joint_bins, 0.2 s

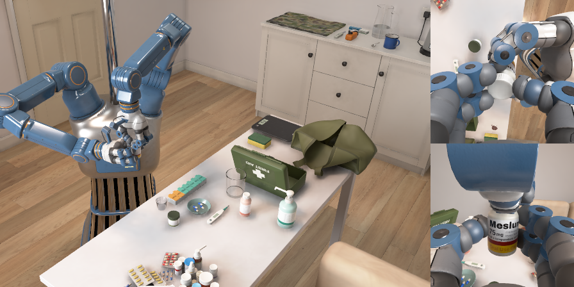R joints 38 76 51 116 107 41 -115, 506 85 281, 49 83 26, 87 -50 -2, 24, tips 0 -23 115, 15 23 117, -16 23 117. L joints -2 35 23 87 -38 71 89, 512 87 319, 6 5 -100, -63 -78 -8, 16, tips 0 21 107, 16 -15 110, -17 -20 110. Torso joints 121. Camera 1818 139 1108, -84 14 -52, 14 99 3

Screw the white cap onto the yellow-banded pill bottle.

128 128 128 128 128 128 128 19 128 128 128 128 128 128 128 128 128 138 128 142 132 123 127 52 29 128 128 128 128 128 128 128 128 128 128
